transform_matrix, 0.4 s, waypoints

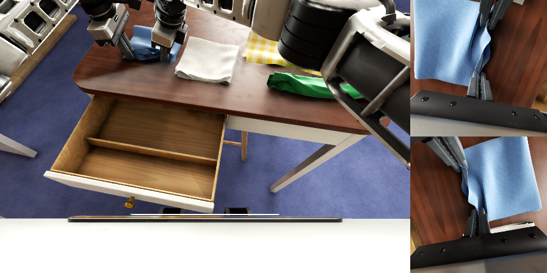R 566 116 817, 14 27 -95, 97 -24 8, 3. L 578 221 815, 8 -15 -99, -98 17 -10, 3. Base. Head 0 62. Camera 103 0 1185, 47 0 -88, 0 -100 0
right matrix: 0.204 0.968 0.145 0.566 0.932 -0.237 0.274 0.116 0.299 0.079 -0.951 0.817; gripper: 0.003
left matrix: -0.185 -0.980 0.075 0.578 -0.974 0.172 -0.150 0.221 0.134 -0.101 -0.986 0.815; gripper: 0.003
base: 0.000 0.000 0.000
head: 0.000 1.081

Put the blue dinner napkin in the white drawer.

right matrix: 0.211 0.968 0.139 0.566 0.932 -0.242 0.268 0.116 0.293 0.073 -0.953 0.821; gripper: 0.005
left matrix: -0.181 -0.981 0.066 0.578 -0.974 0.169 -0.152 0.222 0.138 -0.092 -0.986 0.820; gripper: 0.004
head: 0.000 1.080
